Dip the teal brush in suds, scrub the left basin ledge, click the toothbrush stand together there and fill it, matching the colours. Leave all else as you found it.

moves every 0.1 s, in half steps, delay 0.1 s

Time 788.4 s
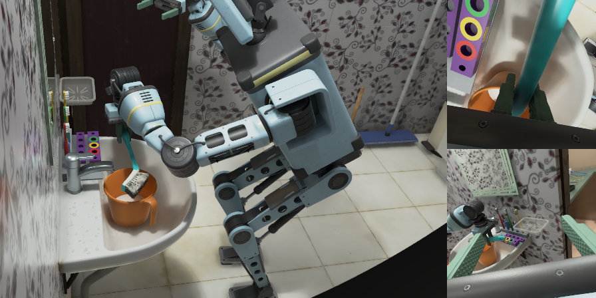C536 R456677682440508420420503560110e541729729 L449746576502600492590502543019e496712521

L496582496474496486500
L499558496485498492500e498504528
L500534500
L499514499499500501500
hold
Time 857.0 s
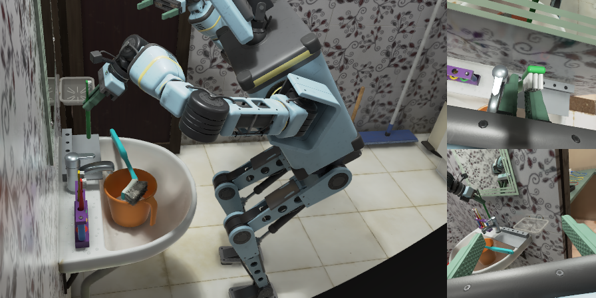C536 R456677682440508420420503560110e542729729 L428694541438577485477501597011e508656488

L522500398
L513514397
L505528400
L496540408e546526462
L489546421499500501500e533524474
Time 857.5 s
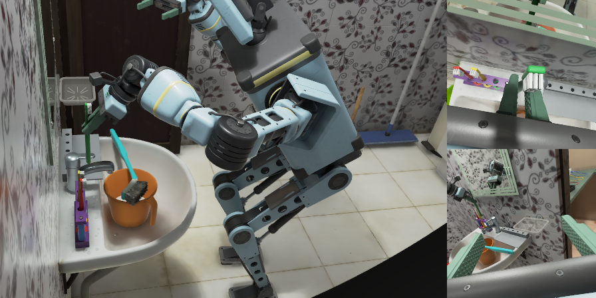C536 R456677682440508420420503560110e542729729 L432696514439577485477501597011e524662471

L486540448e516520485
L489532475
L492518491
hold
hold
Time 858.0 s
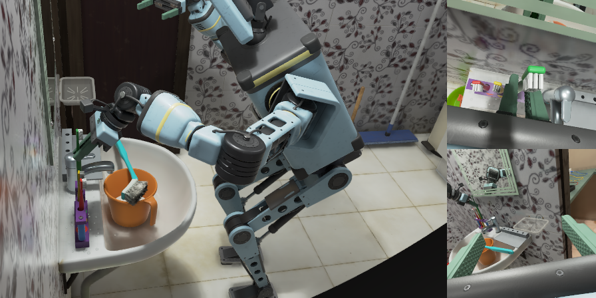C536 R456677682440508420420503560110e542729729 L429706502438577484477502597011e528667467

hold
hold
L500510500
L500524500
L500536500
L500544500
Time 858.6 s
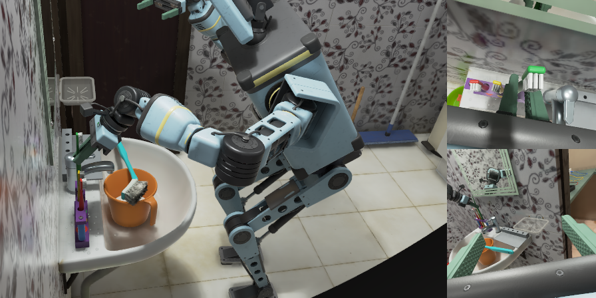C536 R456677682440508420420503560110e542729729 L429709502438577484477502597011e528668467

L500560500
L500574500
L499574501
L499560501e496520501
L500542500e494512502
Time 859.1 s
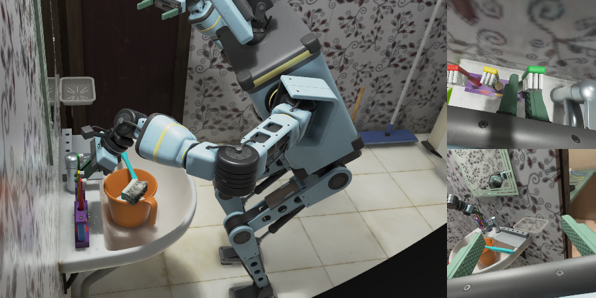C536 R456677682440508420420503560110e542729729 L429726502438577484477502597011e527675467

L500528500e500508500
L500514500
L500504500
hold
hold
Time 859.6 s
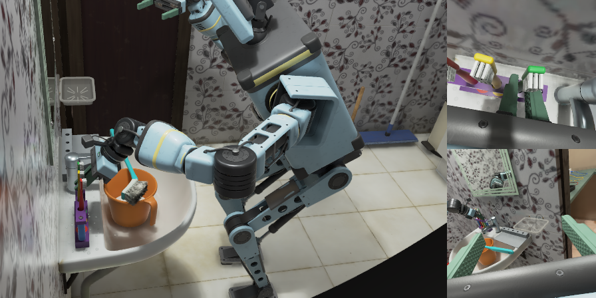C536 R456677682440508420420503560110e542729729 L429731502438577484477502597011e526677467

L500500500501500499500
hold
hold
hold
L500500500500500500510
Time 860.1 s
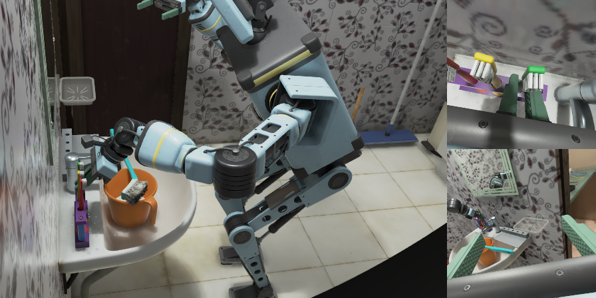C536 R456677682440508420420503560110e542729729 L430731502438577485477501597011e527677467

L500500500500500500507
hold
hold
hold
L500498500
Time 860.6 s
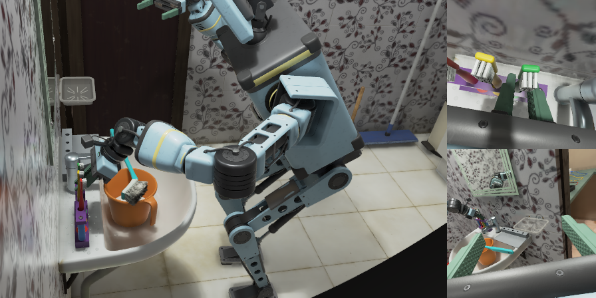C536 R456677682440508420420503560110e542729729 L430731502438577485477501597018e527677467

L507496502
L518492505
L538486509
L561478515
L578468516500500500540
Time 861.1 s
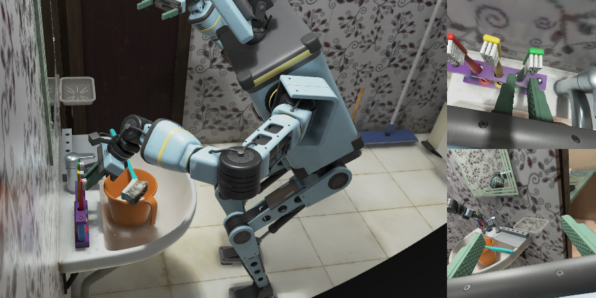C536 R456677682440508420420503560110e542729729 L435729503439577485477501597018e529676466

L585460518500500500540
L584458519500500500540
L581458519500500500540e545480484
L567466515499500499540
L547476511499500499540
